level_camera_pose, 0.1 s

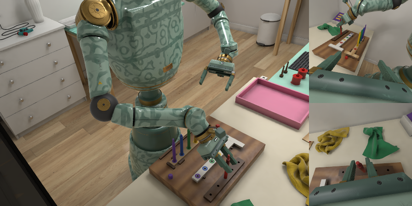R 194 699 512, 57 69 -44, -61 0 -79, 30. L 210 642 909, -48 39 -79, -85 0 52, 110. Base. Camera 1588, -6 62 78, 100 9 0
R548675378557569456439500421030 L553661477452539421415500552110 B500500500

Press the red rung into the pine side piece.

R549676378557569456439500421030 L552661477
